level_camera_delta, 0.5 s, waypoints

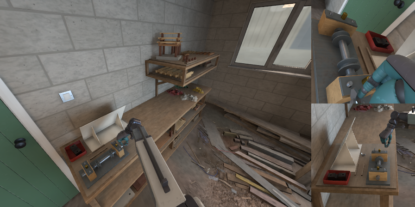R -260 748 586, 0 100 1, -100 0 -6, 2, tips 15 28 122, 17 56 121, 7 33 70, -8 28 64, -17 31 56. Base. Camera 1685, 0 53 85, 100 0 0

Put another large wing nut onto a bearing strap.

R473500479499465500499t501514496i501489497m500500500r500500499l500500500 B500500500
